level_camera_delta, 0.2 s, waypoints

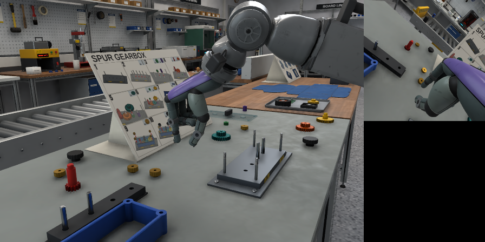R 2 175 546, -1 100 1, -85 -1 53, 5, tips 15 31 122, 15 65 123, 7 36 86, -8 31 78, -18 32 70. Base. Camera 1137, -1 25 97, 100 2 0

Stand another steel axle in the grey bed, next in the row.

R455502469500500500501t500500500i500500500m500500500r500500500l500500501 B500500500
